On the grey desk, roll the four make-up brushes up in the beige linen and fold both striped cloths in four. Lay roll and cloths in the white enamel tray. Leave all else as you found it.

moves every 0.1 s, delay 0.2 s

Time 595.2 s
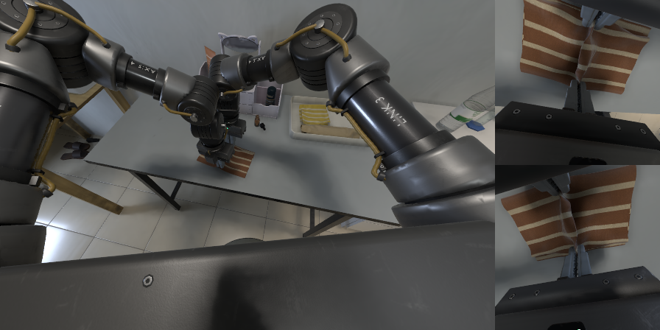C558 R478632356498600495406500535004e529536332 L470632332502600505594500465003e418529322 E495558

R500486500 L500486500
R500486500 L499486500
R501486499 L499485499
R501485500 L500485500
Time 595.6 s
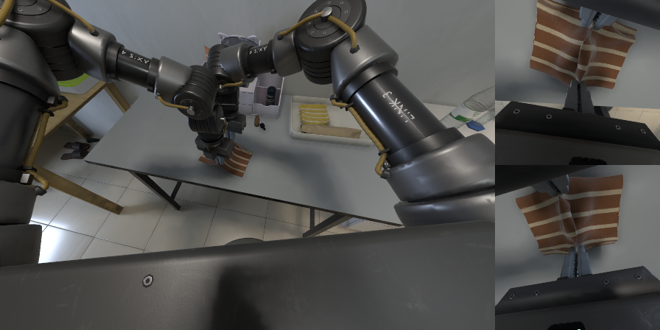C558 R478627356498600495406500535004e530532331 L470627332502600505594500465003e417525321 E495558

R500484500 L501485500
R500485500 L500485500
R500484500 L500484500
R500483500 L500483500
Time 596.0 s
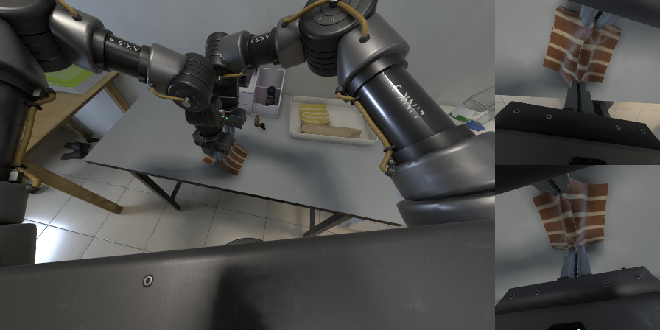C558 R478620355498600495406500535004e530528330 L470621332502600505594500465003e416520320 E495558

R500483500 L500482500
R501482500 L500482500e499484494
R502480499500502500500 L499481500500502500500
R502479499500504500500 L498479501500504500500
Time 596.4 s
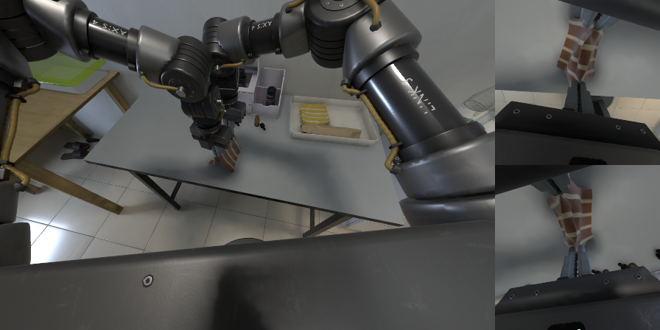C558 R478614355498600495406500535004e531524330 L470614332502600505594500465003e415516318 E495558

R503479499500506500500 L497479501500506500500
R503479498500507500500 L496479501500507500500
R504481497500510500500 L496481502500510500500
R506483497500513499500 L495483503499513500500
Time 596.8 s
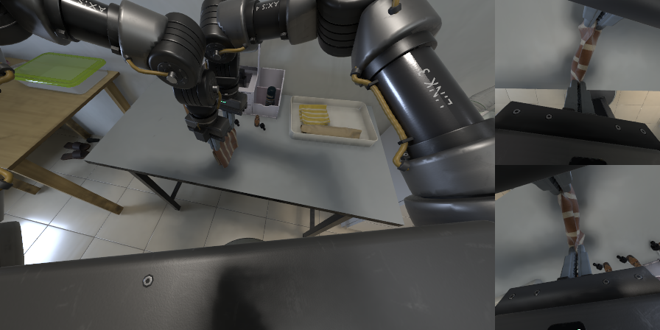C558 R479605355497600495409499541004e533519329 L469606332503600505591500459003e414509315 E495558

R506486497500514500500 L495486504500514501500
R506488497499514500500 L494488504500514501500
R505492496499514500500 L495492503500514500500
R505495496500514500500e507492498 L495494504500514500500e496494495
